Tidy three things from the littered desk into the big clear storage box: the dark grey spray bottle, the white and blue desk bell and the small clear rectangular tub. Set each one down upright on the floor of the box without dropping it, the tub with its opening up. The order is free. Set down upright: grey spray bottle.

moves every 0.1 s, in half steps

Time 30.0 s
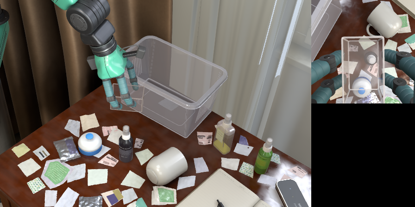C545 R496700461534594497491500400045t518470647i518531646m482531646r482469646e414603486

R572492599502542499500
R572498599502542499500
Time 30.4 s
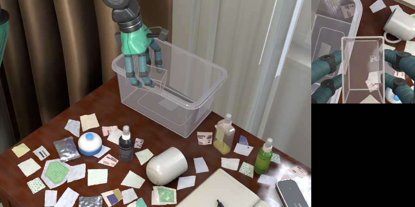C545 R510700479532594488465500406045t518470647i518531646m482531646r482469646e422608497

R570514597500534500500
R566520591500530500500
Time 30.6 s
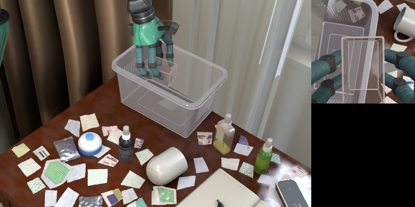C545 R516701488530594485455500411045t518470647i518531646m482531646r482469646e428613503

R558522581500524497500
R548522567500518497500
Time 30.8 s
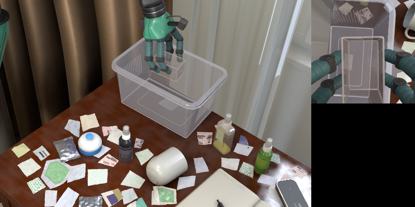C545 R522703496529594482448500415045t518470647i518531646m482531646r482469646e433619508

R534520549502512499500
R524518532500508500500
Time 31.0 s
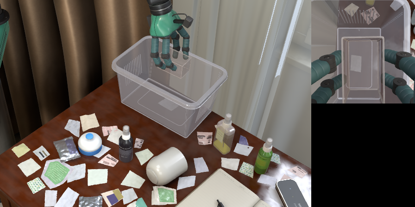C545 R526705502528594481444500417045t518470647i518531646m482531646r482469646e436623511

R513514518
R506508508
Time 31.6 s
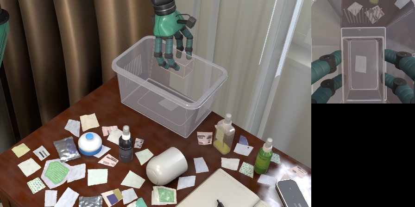C545 R528707504528594480442500418045t518470647i518531646m482531646r482469646e438626512

R508524494
R514548489
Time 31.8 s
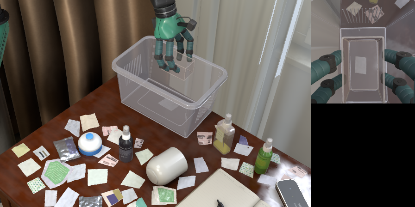C545 R529710503528594480442500419045t518470647i518531646m482531646r482469646e439627512

R521568484
R526592481
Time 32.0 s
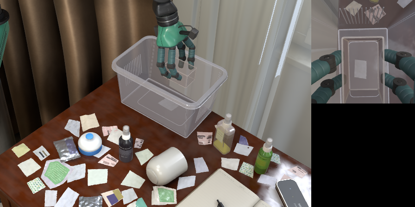C545 R531716502528594480442500419045t518470647i518531646m482531646r482469646e441631512

R532604479500498500500
R530604480
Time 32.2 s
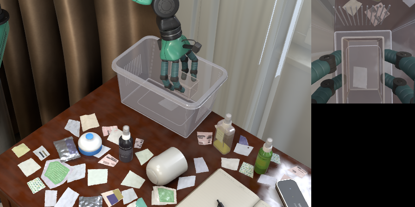C545 R534727500528594480442500418045t518470647i518531646m482531646r482469646e445639511

R524596482
R518584487
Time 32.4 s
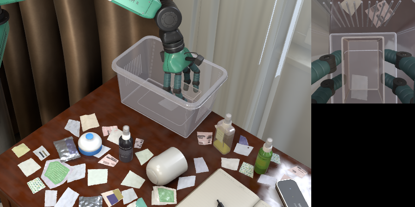C545 R536736498528594480442500418045t518470647i518531646m482531646r482469646e448647510

R513574490
R506560495
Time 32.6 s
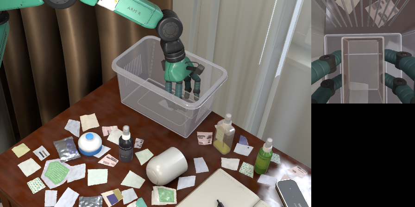C545 R537742497528594480442500418045t518470647i518531646m482531646r482469646e449653509

R503546498
R500532500
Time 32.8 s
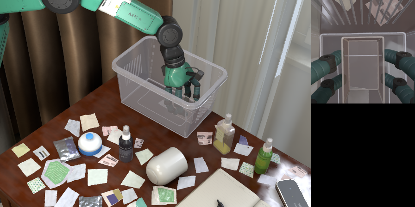C545 R537746497528594480442500418045t518470647i518531646m482531646r482469646e450657509

R500522500
hold
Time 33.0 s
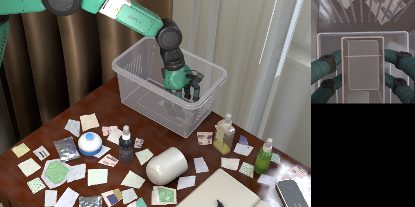C545 R537748497528594480442500418045t518470647i518531646m482531646r482469646e450658509

hold
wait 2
Rt500505499i500493499m500493499r500507499
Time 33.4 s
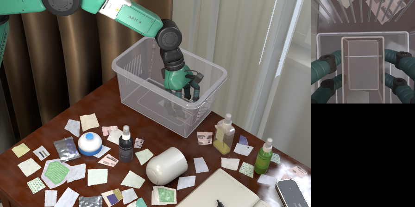C545 R537748497528594480442500418045t518470647i518531646m482531646r482469646e450658509

R500500500t500501500i500499500m500499500r500501500
R500498500t500498500i500502500m500502500r500498500
R500496500t500496500i500504500m500504500r500496500
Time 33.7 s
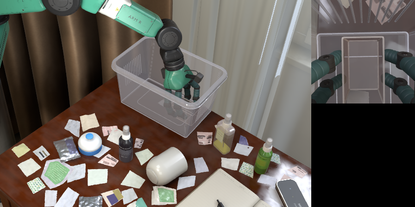C545 R537748497528594480442500418049t518468647i518533647m482533647r482468647e450658509

R500488500t500489500i500510500m500510500r500490500
R500476500t500486500i500513500m500513500r500487500
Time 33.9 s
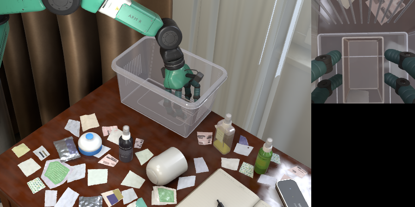C545 R537747497528594480442500418061t518462647i518538647m482538647r482462647e450658509

R498450501t500490500i500510500
R494426505
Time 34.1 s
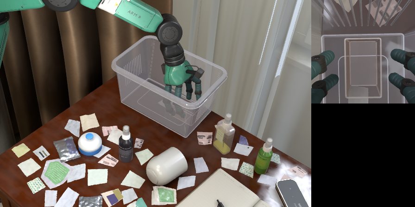C545 R537742497528594480442500418074t518455647i518545647m482545647r482456647e450655509

R487402510m500502500
R478390511501500502500
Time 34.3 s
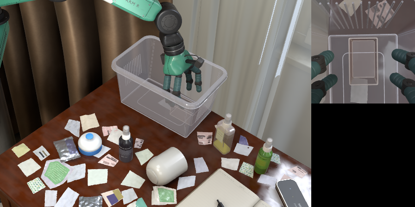C545 R536733498528594480442500418075t518455647i518545647m482546647r482455647e448648509

R470386510502498503500
R461386504505498506500
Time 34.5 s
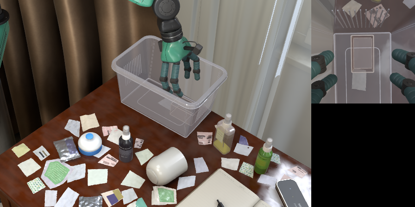C545 R533722499528594481443500418075t518455647i518545647m482546647r482455647e445640510

R451392494503496508500
R440400480504496509500
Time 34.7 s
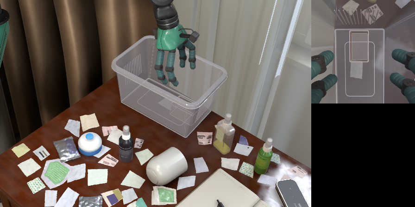C545 R528712499526595483444500417075t518455647i518546647m482546647r482455647e441631509

R424422462504496509500
R413444448506496511500
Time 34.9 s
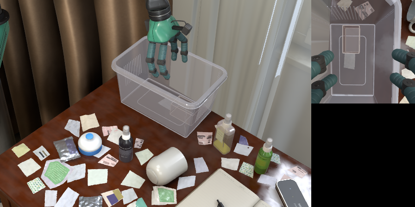C545 R520705495523596485445500416075t518455647i518546647m482546647r482454647e436622507

R404474439506494511500
R403498438506494511500
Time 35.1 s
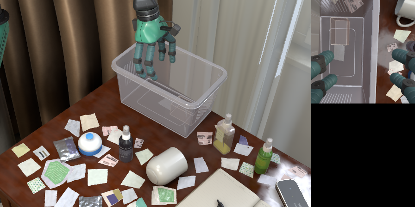C545 R511702489520597487447500415075t518455647i518546647m482546647r482454647e430615504

R400520437507494512500
R402534439507496512500
